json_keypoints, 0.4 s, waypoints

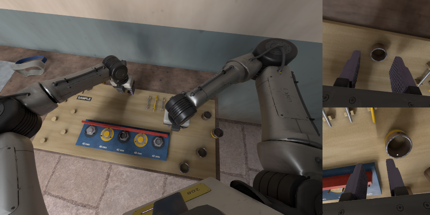R 303 -112 97, 0 0 -100, -47 -88 1, 35. L 563 56 57, 0 0 -100, -47 -88 0, 51. Base. Head -19 69. Camera 213 -18 588, 34 -12 -93, -33 -95 0
{"right": {"points": [303.9, -111.8, 217.5, 316.3, -88.3, 97.3, 290.5, -136.3, 97.6]}, "left": {"points": [563.0, 56.1, 177.4, 546.6, 24.9, 57.2, 580.3, 87.8, 57.5]}, "base": [0.0, 0.0, 0.000], "head": [-0.331, 1.201]}

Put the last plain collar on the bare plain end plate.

{"right": {"points": [303.8, -111.9, 217.4, 316.2, -88.3, 97.2, 290.3, -136.3, 97.6]}, "left": {"points": [565.6, 50.7, 157.3, 552.0, 24.8, 37.2, 580.1, 77.2, 37.4]}, "base": [-0.1, -0.1, 0.000]}
